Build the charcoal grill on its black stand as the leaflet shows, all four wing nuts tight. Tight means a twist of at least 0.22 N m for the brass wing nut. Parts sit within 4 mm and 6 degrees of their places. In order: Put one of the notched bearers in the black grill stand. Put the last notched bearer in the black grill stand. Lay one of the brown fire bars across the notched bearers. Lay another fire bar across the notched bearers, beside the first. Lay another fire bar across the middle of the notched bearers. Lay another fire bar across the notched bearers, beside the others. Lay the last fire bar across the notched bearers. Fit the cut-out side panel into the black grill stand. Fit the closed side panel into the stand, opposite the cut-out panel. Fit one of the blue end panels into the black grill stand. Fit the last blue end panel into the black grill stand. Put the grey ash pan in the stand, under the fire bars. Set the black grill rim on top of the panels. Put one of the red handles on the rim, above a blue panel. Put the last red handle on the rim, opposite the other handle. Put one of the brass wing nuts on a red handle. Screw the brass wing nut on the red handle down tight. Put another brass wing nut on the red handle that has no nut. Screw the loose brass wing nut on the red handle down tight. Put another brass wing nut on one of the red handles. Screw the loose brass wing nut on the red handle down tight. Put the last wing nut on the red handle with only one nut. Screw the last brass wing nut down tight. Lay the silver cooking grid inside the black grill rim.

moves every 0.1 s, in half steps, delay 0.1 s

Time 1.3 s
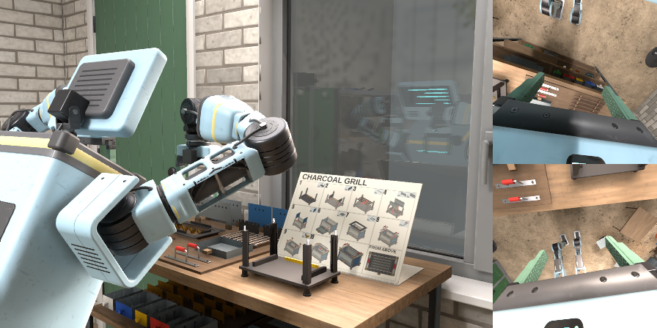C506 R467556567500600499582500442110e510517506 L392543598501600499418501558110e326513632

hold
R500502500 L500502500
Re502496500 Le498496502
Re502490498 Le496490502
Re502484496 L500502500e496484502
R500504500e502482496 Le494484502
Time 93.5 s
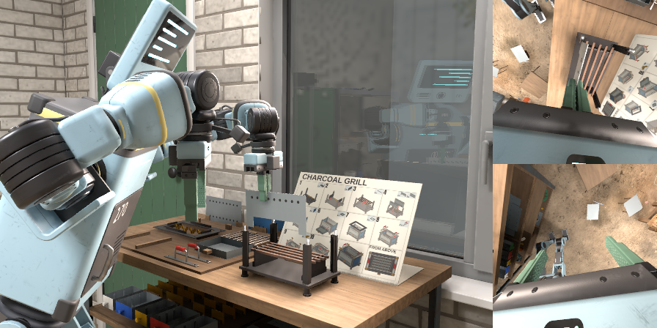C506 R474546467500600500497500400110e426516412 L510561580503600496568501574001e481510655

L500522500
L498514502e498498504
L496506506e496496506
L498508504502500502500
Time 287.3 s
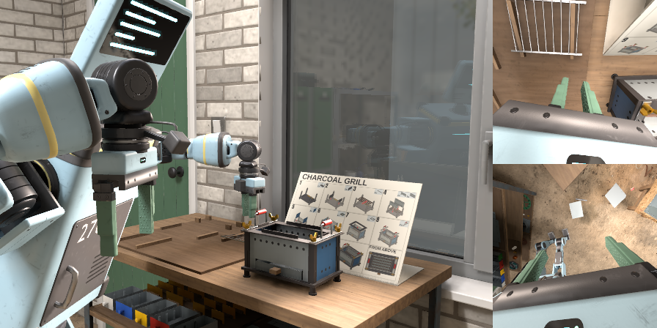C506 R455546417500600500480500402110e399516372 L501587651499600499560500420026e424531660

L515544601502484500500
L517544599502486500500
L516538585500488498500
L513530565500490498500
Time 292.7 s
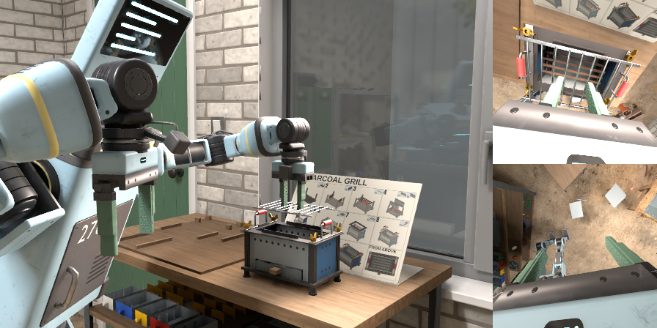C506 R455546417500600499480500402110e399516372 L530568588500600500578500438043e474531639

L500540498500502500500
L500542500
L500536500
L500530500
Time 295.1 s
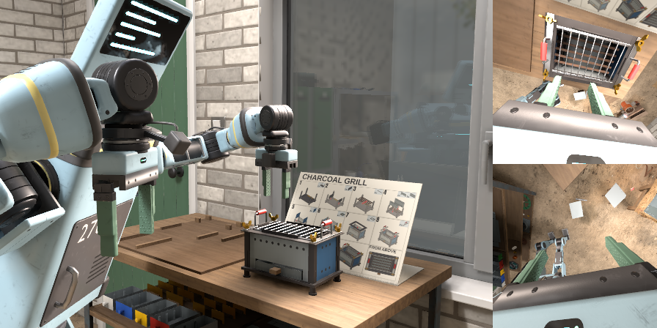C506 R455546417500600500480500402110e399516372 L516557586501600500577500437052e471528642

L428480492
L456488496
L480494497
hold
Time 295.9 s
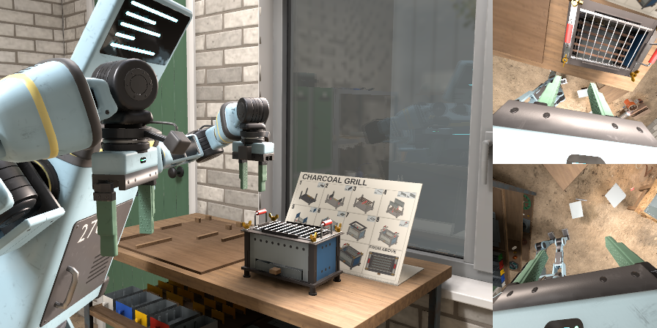C506 R455546417500600500480500402110e399516372 L502553585500600500577500437052e465527646

hold
hold
hold
hold
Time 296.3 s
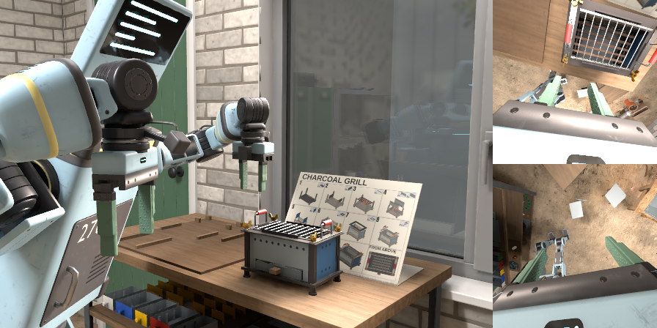C506 R455546417500600499480500402110e399516372 L502553585500600500577500437052e465527646

done
